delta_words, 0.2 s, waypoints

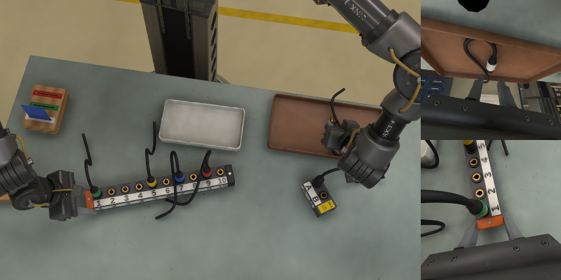R -309 1252 324, 49 87 9, 18 0 -98, 50. L 324 1213 510, -4 75 66, -99 -14 10, 30. Base. Camera 1274, 0 93 36, 100 0 0

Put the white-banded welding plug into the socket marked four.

R left 1 tipaway 0 close 10 L left 1 down 27 near 1 tipaway 0 B500500500
